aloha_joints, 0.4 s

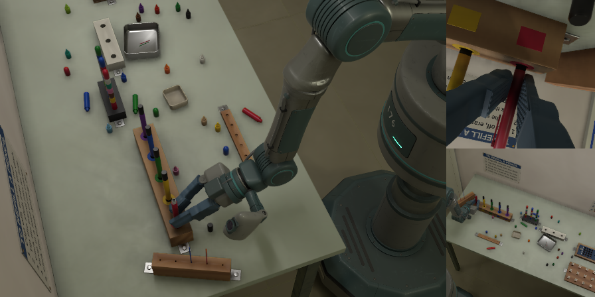R joints -11 60 109 6 -54 -1, 723 117 74, 89 9 -44, -10 100 0, 12. Torso joints 235. Base. Camera 755 701 1217, -13 -54 -83, -97 24 -1
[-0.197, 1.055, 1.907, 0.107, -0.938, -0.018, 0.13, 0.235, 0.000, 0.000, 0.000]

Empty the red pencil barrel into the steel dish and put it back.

[-0.196, 1.049, 1.912, 0.108, -0.931, -0.019, 0.28, 0.235, 0.000, 0.000, 0.000]
